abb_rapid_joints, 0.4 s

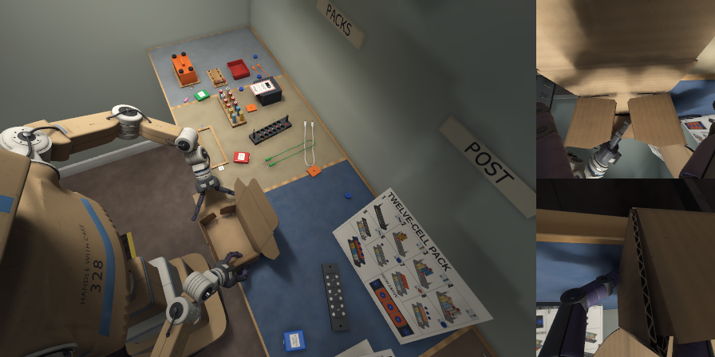R joints 9 14 -49 104 18 -63 -61, 423 -100 874, 63 18 -75, -15 98 11, 29, tips 0 -13 148, 0 33 149. L joints 55 36 -81 70 -47 19 -62, 410 138 873, 1 -72 -69, 100 1 0, 126, tips 0 101 126, 0 -98 133. Torso joints 603. Base. Camera 382 -319 1869, 24 44 -86, 90 -43 3
T_ROB_R: MoveAbsJ [8.9,14.4,-49.0,103.8,17.5,-63.3,-60.8], vmax, fine, tool0;
T_ROB_R: g_MoveTo 29.1;
T_ROB_R: Set_thumb [0.0,-13.0,147.9];
T_ROB_R: Set_index [0.0,32.6,148.6];
T_ROB_L: MoveAbsJ [55.5,35.8,-80.5,70.4,-47.1,19.2,-62.0], vmax, fine, tool0;
T_ROB_L: g_MoveTo 126.1;
T_ROB_L: Set_thumb [0.0,101.1,126.5];
T_ROB_L: Set_index [0.0,-98.4,132.9];
Set_torso [602.7];
Set_base [0.0,0.0,0.0];

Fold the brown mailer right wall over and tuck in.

T_ROB_R: MoveAbsJ [8.9,14.4,-48.9,103.6,17.2,-63.2,-60.8], vmax, fine, tool0;
T_ROB_R: g_MoveTo 14.2;
T_ROB_R: Set_thumb [0.0,1.5,142.5];
T_ROB_R: Set_index [0.0,9.2,142.8];
T_ROB_L: MoveAbsJ [55.3,34.9,-80.5,70.2,-46.7,18.6,-61.7], vmax, fine, tool0;
T_ROB_L: Set_thumb [0.0,101.9,125.7];
T_ROB_L: Set_index [0.0,-101.9,128.8];
Set_base [0.1,-0.1,0.0];
